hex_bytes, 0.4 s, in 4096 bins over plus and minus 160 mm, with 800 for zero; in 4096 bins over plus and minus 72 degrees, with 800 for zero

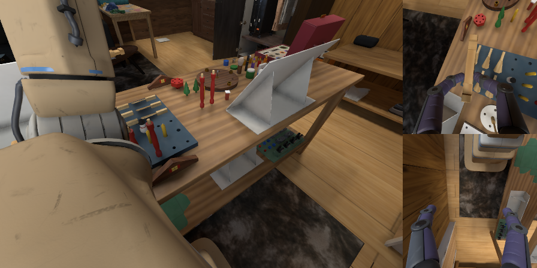R 371 233 -40, 0 100 0, -57 0 82, 126, tips 0 -74 146, 0 74 147. L -334 179 530, 15 85 50, 83 17 -53, 14, tips 0 14 146, 0 -16 146. Base. Head 55 45. Camera 444, 0 71 70, 100 0 0

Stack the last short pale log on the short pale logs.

7FF800801800800800000800800800800800800801800801800800800FFF8008008008008008001957AA809800800
